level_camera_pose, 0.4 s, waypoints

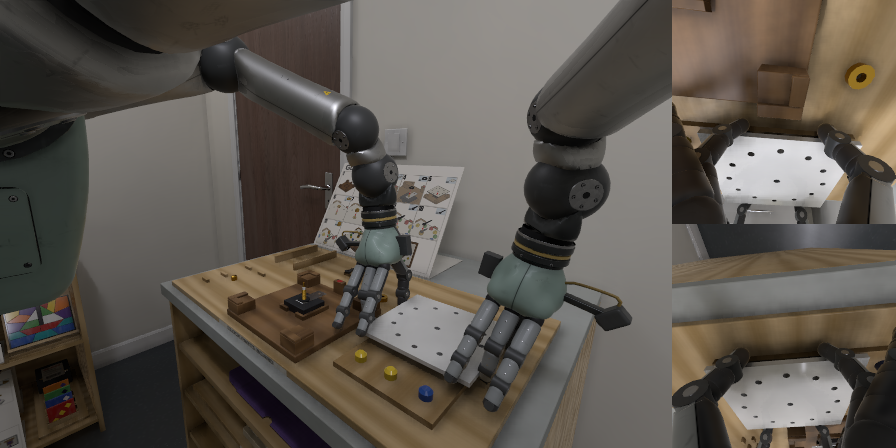R 221 267 379, -13 98 12, -71 -1 -70, 72, tips 0 -46 145, 23 103 129, 0 44 147, -23 103 129. L 91 267 509, 11 99 -11, 69 0 73, 72, tips 0 45 145, 23 -102 129, 0 -45 147, -23 -101 131. Base. Camera 303, 0 22 98, 100 0 0
R555567345487598512429499430072t500500500i500500500m500500500r500500500 L523567377511599489569500573072t500500500i500500500m500500500r500500500 B500500500

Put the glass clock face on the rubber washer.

R549557349487598513429500429072i500500499r500500499 L519557378512599488569500572071t500501500m500502499r500498498
